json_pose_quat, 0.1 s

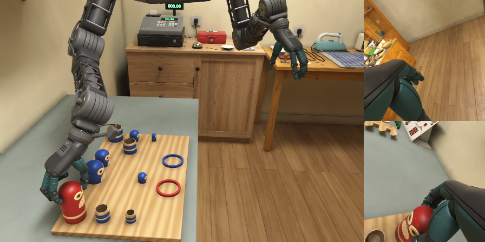R 495 -590 905, -1 1 -100, 22 -97 -1, 52, tips 16 14 124, 24 81 125, 6 81 125, -10 40 63. L 490 146 1104, 0 0 -100, -100 0 0, 96, tips 15 12 123, 21 -106 124, 4 -106 125, -13 -107 122. Base. Camera 1116 -647 1405, -75 47 -47, 52 85 1
{"right": {"position": [0.495, -0.590, 0.905], "rotation": [0.006, -0.994, -0.112, 0.002], "gripper": 0.052, "thumb": [0.016, 0.014, 0.124], "index": [0.024, 0.081, 0.125], "middle": [0.006, 0.081, 0.125], "ring": [-0.010, 0.040, 0.063]}, "left": {"position": [0.490, 0.146, 1.104], "rotation": [0.000, 0.707, -0.707, 0.000], "gripper": 0.096, "thumb": [0.015, 0.012, 0.123], "index": [0.021, -0.106, 0.124], "middle": [0.004, -0.106, 0.125], "ring": [-0.013, -0.107, 0.122]}, "base": [0.000, 0.000, 0.000]}

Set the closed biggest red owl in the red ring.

{"right": {"position": [0.495, -0.589, 0.935], "gripper": 0.037, "thumb": [0.016, 0.028, 0.122], "index": [0.023, 0.072, 0.125], "middle": [0.006, 0.072, 0.123], "ring": [-0.010, 0.041, 0.060]}}
